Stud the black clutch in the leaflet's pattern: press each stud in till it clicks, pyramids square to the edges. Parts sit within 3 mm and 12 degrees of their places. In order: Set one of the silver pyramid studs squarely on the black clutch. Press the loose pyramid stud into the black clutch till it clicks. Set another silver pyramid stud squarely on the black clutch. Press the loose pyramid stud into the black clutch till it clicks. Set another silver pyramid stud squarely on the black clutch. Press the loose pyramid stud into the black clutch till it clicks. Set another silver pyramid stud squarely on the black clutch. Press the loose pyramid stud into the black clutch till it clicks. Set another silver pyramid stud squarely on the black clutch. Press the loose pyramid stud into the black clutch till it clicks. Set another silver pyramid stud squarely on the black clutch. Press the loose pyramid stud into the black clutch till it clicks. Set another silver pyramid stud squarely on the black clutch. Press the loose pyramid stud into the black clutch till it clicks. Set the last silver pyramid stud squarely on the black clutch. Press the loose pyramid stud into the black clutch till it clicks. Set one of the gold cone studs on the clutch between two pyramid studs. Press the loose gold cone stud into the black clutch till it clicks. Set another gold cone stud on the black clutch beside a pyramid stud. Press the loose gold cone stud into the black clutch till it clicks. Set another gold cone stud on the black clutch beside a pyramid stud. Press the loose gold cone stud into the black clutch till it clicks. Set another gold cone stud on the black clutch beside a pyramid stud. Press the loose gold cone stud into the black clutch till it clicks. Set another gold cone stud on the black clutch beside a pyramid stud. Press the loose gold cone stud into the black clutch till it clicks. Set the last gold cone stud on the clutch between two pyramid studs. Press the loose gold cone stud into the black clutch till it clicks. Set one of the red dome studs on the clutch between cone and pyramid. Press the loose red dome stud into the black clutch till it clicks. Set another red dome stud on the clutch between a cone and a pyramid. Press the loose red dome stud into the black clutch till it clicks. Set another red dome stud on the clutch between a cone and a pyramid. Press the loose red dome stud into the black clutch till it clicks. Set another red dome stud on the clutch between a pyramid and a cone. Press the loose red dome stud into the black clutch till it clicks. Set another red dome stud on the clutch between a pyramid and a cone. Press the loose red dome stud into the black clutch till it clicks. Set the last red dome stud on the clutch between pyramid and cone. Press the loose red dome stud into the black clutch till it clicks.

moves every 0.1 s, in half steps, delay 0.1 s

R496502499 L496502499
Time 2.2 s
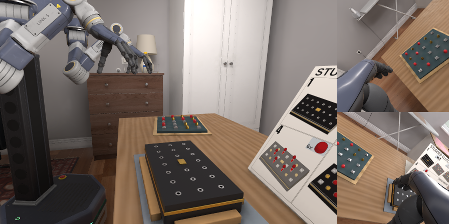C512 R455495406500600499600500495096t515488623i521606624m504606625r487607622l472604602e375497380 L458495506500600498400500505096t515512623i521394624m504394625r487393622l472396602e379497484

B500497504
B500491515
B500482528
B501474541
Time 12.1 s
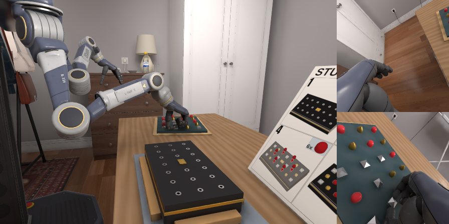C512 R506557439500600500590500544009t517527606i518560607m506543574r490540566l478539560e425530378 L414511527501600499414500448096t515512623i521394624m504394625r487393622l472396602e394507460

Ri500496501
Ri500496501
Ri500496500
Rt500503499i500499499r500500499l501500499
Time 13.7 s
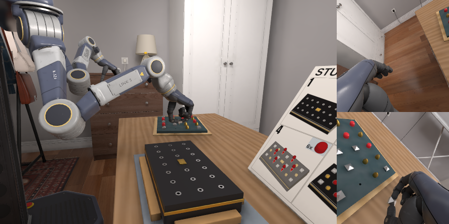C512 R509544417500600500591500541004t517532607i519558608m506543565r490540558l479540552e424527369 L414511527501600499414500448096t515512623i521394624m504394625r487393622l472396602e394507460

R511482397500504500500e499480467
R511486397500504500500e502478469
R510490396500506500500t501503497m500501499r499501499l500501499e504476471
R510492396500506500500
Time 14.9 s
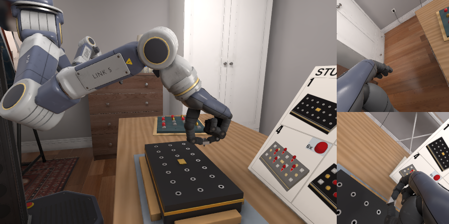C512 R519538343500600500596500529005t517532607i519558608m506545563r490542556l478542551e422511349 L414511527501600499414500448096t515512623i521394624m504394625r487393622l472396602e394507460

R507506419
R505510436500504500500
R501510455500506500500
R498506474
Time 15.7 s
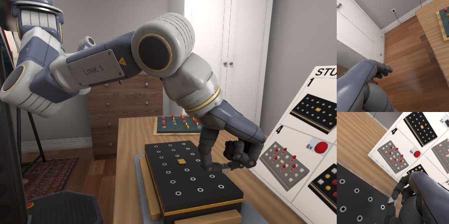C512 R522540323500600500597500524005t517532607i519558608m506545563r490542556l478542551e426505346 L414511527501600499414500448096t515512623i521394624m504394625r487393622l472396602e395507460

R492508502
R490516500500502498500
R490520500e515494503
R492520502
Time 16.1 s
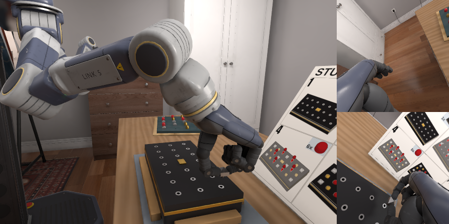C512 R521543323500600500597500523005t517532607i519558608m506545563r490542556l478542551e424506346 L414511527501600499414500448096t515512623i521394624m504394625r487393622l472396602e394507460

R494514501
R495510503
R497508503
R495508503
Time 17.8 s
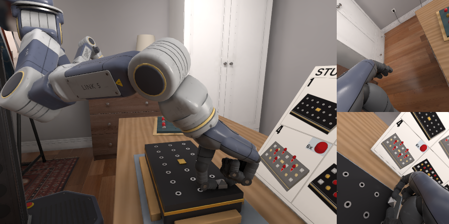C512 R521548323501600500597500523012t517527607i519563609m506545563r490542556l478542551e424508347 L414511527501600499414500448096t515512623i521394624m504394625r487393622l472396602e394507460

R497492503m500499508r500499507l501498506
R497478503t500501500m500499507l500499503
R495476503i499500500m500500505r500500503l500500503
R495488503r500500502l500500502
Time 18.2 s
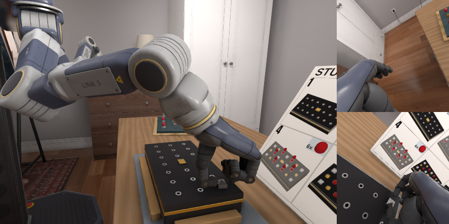C512 R521545323501600500597500523011t517528607i518566608m506543572r490540563l478540556e424507347 L414511527501600499414500448096t515512623i521394624m504394625r487393622l472396602e395507460

Rr500500502
Rr500500502
Rr500500502l501500501
Rt500505500i500495500m500500501l501499502
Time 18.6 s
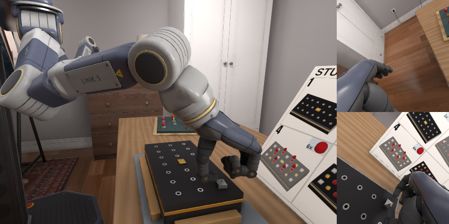C512 R521545323501600500597500523011t517528607i517566608m506543574r490540565l478540558e424507347 L414511527501600499414500448096t515512623i521394624m504394625r487393622l472396602e394507460

hold
Ri501495500
Ri501495500
Ri501495500
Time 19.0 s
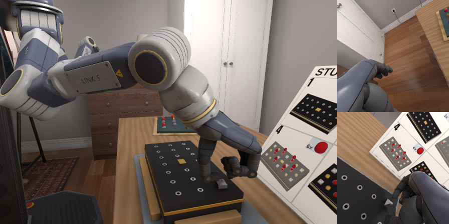C512 R521545323501600500597500523003t517533607i518560608m507543574r490540566l479539560e424507347 L414511527501600499414500448096t515512623i521394624m504394625r487393622l472396602e394507460

Rt500501500i500495500
Rt500503500i500495500
Rt500504500i500495500
Ri500495500
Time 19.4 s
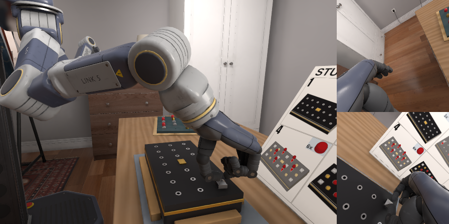C512 R521545323501600500597500523000t517536607i519554608m507543574r490540566l479539560e424507347 L414511527501600499414500448096t515512623i521394624m504394625r487393622l472396602e394507460

Rt500503499i500497499
R495502503t500503499
R495508503t500504499
R495518503t500504500
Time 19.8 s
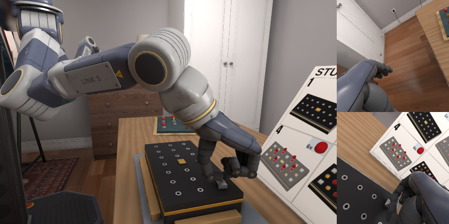C512 R521545323501600500597500523000t517539606i519552608m507543574r490540566l479539560e424507347 L414511527501600499414500448096t515512623i521394624m504394625r487393622l472396602e394507460

R495530503t501500500i500499500
R495542503t501503498i501496498m500500499r500500499l500500499
R495552503t501503499m500500498r500500498l500500498
R495552503m500500497
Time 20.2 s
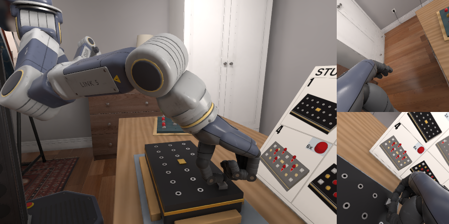C512 R521546323503600499597497523000t518538603i520551605m507543574r490540565l479539559e424508348 L413511527501600499414501448096t515512623i521394624m504394625r487393622l472396602e394507460

R493550504r500500498
hold
hold
R495520503t500502501i500498501
R495496503t500501500i500499500r500500501
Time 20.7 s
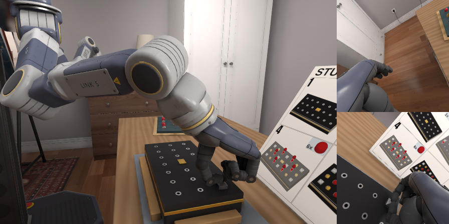C512 R521547323503600499597497523000t518537602i520552604m507543572r490540564l479539558e425508348 L413511527501600499414501448096t515512623i521394624m504394625r487393622l472396602e394507459

R496482509t500498500i500501500
R492472520t500497501i500503500
R480474551500500500500t499490503i498513502m500500501l500500501e501504504
R473488582i498513502m500500502r500500501e488522513
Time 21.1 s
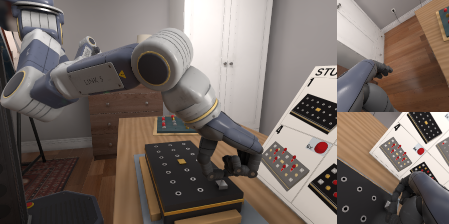C512 R521543326500600500597500523000t518535603i520553605m507543572r490540564l479539558e422509347 L414511526501600499414500448096t515512623i521394624m504394625r487393622l472396602e395507460

R472498598i498511502l500500501e489534523
R471502604m500500502r500500501e492536528
R472502606i499503501l501500501e494532530
R472500606e498528529
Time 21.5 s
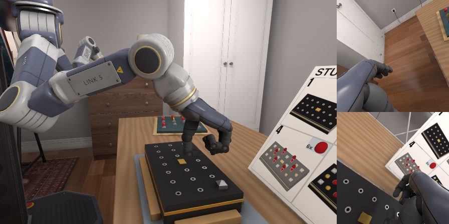C512 R515542348500600500597500523012t517527606i518566607m507543574r490540565l478539559e416519353 L414511527501600499414500448096t515512623i521394624m504394625r487393622l472396602e395507460

R470500607t500499501e500526529
R470500607500502500500e502524530
R471500604e507520531
R472502606e511518530
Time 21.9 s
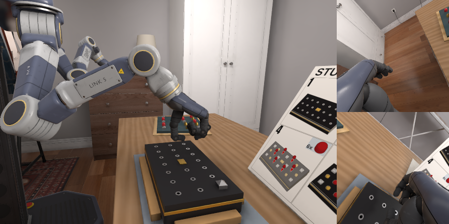C512 R510542368501600499598500522013t517527606i517567608m507543574r490540566l479539559e413524358 L414511527501600499414500448096t515512623i521394624m504394625r487393622l472396602e395507460

R470504607e512516528
R469504605
R471508604
R472514606
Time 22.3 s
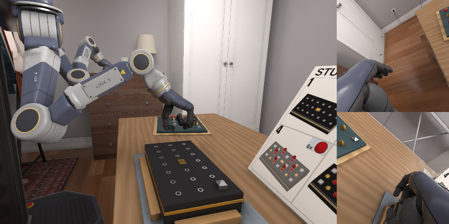C512 R505542392501600499598500522014t517527607i517567608m507543574r490540566l479539559e412529366 L414511527501600499414500448096t515512623i521394624m504394625r487393622l472396602e394507460

R471520604e516510529
R471522602502500500500e518506527
R471522602e522504526
R470522600500500500500
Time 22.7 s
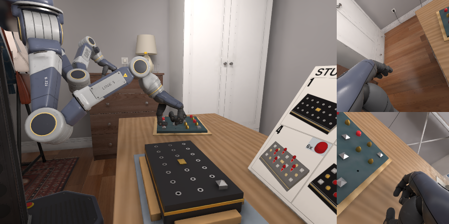C512 R498547418500600500598500522014t517527607i517567608m507543574r490540566l479539559e414534376 L414511527501600499414500448096t515512623i521394624m504394625r487393622l472396602e394507460

R475520585
R480518570
R484514548
R488510531
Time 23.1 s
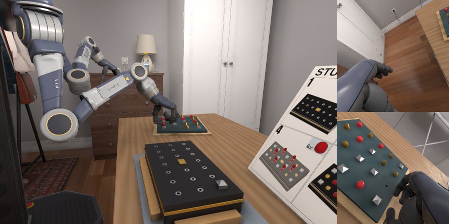C512 R494551435500600500598500522014t517527607i517567608m507543574r490540566l479539559e417535381 L414511527501600499414500448096t515512623i521394624m504394625r487393622l472396602e394507460

R493506514
R495502505
hold
hold
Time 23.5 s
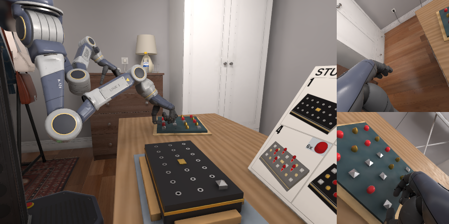C512 R493551438500600500598500522014t517527607i517567608m507543574r490540566l479539559e417535382 L414511527501600499414500448096t515512623i521394624m504394625r487393622l472396602e394507460

hold
hold
R496502499
R498502498
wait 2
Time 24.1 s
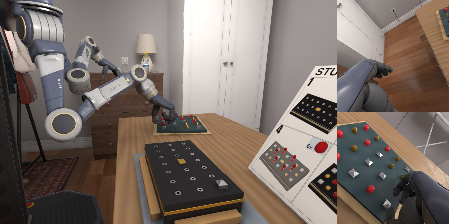C512 R494551438500600500598500522014t517527607i517567608m507543574r490540566l479539559e417535382 L414511527501600499414500448096t515512623i521394624m504394625r487393622l472396602e394507460

hold
R494510501
R492518500
R492524500
R494524501500500500500
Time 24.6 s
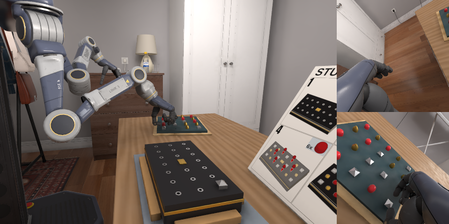C512 R493554438500600500598500522014t517527607i517567608m507543574r490540566l479539559e414536383 L414511527501600499414500448096t515512623i521394624m504394625r487393622l472396602e394507460

R496518501
R496510501e512494491
Re514492489
R496504499
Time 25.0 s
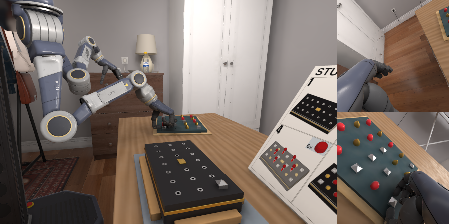C512 R493557438500600500598500522014t517527607i517567607m507543574r490540566l479539559e413537383 L414511527501600499414500448096t515512623i521394624m504394625r487393622l472396602e394507460

hold
hold
Rt501505500i501495501
hold
hold
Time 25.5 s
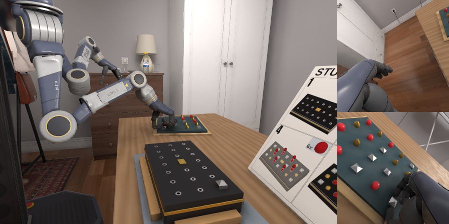C512 R493557438500600500598500522013t517527607i517566607m507543574r490540566l479539559e413536383 L414511527501600499414500448096t515512623i521394624m504394625r487393622l472396602e394507459

Ri500495500
R494504501i500495500
Rt499496500i500495500
Rt500499499i500499499
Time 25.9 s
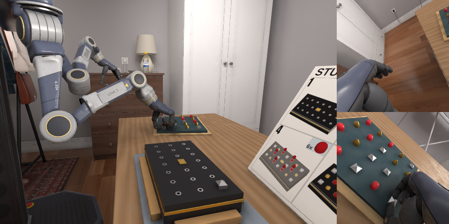C512 R493557438500600500598500521006t518531607i518560608m507543574r490540566l479539559e413536383 L414511527501600499414500448096t515512623i521394624m504394625r487393622l472396602e394507459

Rt500504498i500498498m500500498r500500498l500500499
Rt501508497i501495497m500500497r500500497l500500497
Rm500500497l501500497
R496496501t500507497i501493497m500500497r500500497
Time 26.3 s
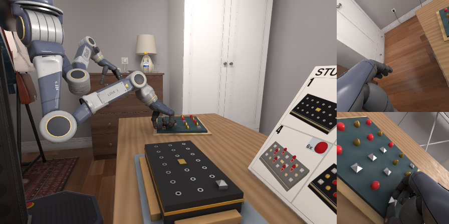C512 R493557438500600500598500521005t518532606i518559607m507543572r490540564l479539558e412536383 L414511527501600499414500448096t515512623i521394624m504394625r487393622l472396602e394507459

R496488501i501492497m500500497r500500497l501501497
R497472495m500500497
R497456486m500500497r500500497
R498454464t501506497m500500497r500501497l500500498
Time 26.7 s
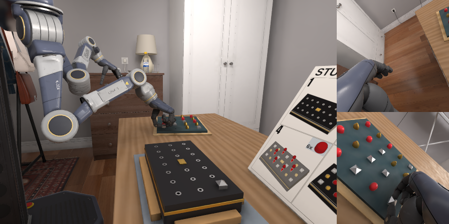C512 R493552437500600500598500521004t517532606i518559608m507543568r490540561l479540554e416535381 L414511527501600499414500448096t515512623i521394624m504394625r487393622l472396602e394507459

R501468430e500490469
R502478405m500500497r500501498l500500498e483494467
R504482395e481494467
R504482395
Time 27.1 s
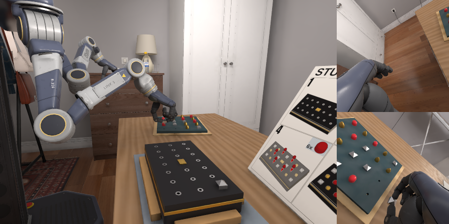C512 R494546423500600500598500522004t518532607i518559608m507543566r490541558l479540553e413535377 L414511527501600499414500448096t515512623i521394624m504394625r487393622l472396602e394507459

R504482395m500501498r499501499l500501499
R504482393
R504486393
R504490393498498500500m500501500r500501499l500501499e509492486
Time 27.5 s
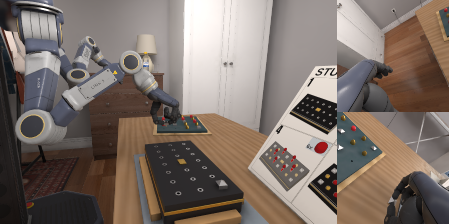C512 R496541396500600500598500522005t518532607i518559608m507544563r490542557l479541551e407533370 L414511527501600499414500448096t515512623i521394624m504394625r487393622l472396602e394507460

R506494392e519498504
R504498397e522492495
R504498395e524486480
R505496390500500500500e529480471
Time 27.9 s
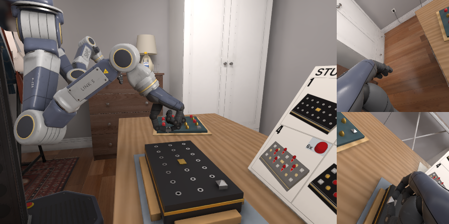C512 R497540376500600500597500523005t518532607i518559608m507545563r490542556l478542551e408533371 L414511527501600499414500448096t515512623i521394624m504394625r487393622l472396602e394507460

R506498392e529474465
R504498393e534472466
R504496395e535468464
R504498397
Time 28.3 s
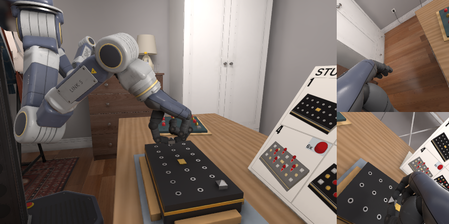C512 R499539348500600500597500523005t518532607i518559608m507545563r490543556l478542551e413528364 L414511527501600499414500448096t515512623i521394624m504394625r487393622l472396602e394507460

R504500395
R504502405
R503506420498498498500
R500510441
